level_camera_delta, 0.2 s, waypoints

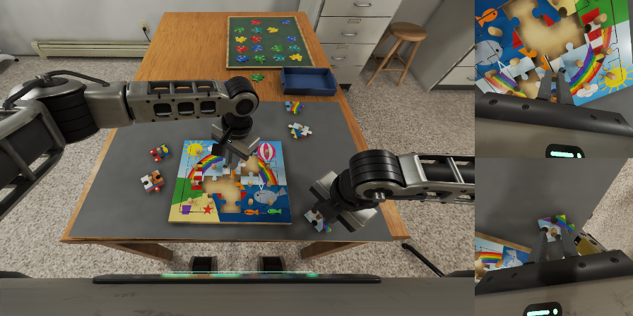R 208 468 139, 0 100 0, 58 0 -82, 26. L -16 458 279, -10 99 -12, -78 -1 62, 10. Base. Head 0 57. Camera 514, 0 84 54, 100 0 0

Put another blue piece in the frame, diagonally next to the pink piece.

R500509499500500500500 L501509500500500500490 B500500500
